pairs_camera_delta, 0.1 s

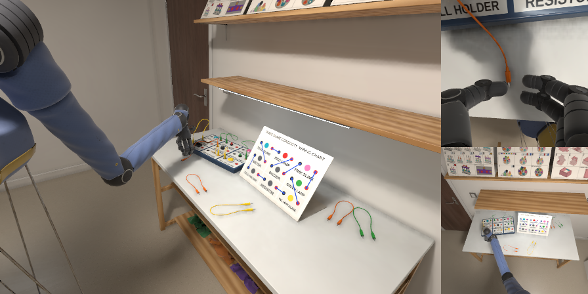R -217 37 1412, -1 91 42, 59 35 -73, 21, tips 0 -22 159, 15 21 160, -15 21 160. Base. Camera 691, 1 -91 -42

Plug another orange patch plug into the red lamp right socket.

position x=-4 y=+19 z=+21 rotation rx=+0.0 ry=-5.2 rz=-2.9 grip=+1 thumb thumb_x=+0 thumb_y=-1 thumb_z=+0 index index_x=+0 index_y=+0 index_z=+0 middle middle_x=+0 middle_y=+0 middle_z=+0 | base forward=+0 left=+0 turn_left=+0.0
